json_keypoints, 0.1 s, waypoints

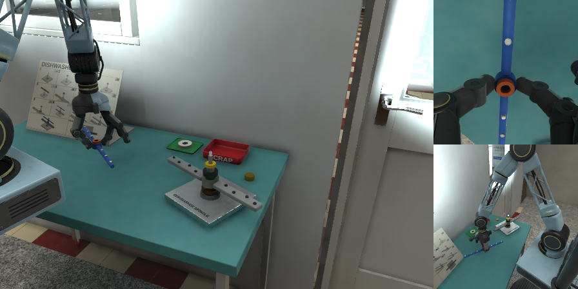R 487 187 111, 0 0 -100, 93 -38 0, 26, tips 0 -26 175, 30 95 176, 0 23 178, -30 95 176. Camera -197 -793 669, 73 52 -45, 58 -81 1
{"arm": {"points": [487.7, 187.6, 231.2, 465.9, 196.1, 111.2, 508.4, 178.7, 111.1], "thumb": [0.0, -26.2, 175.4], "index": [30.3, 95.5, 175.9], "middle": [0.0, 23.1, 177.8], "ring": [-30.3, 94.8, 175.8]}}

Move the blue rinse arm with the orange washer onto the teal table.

{"arm": {"points": [476.9, 243.9, 172.3, 461.4, 249.5, 52.4, 491.5, 237.9, 52.3], "thumb": [0.0, -12.6, 171.1], "index": [30.3, 95.2, 176.1], "middle": [0.0, 1.6, 169.9], "ring": [-30.3, 94.9, 175.7]}}
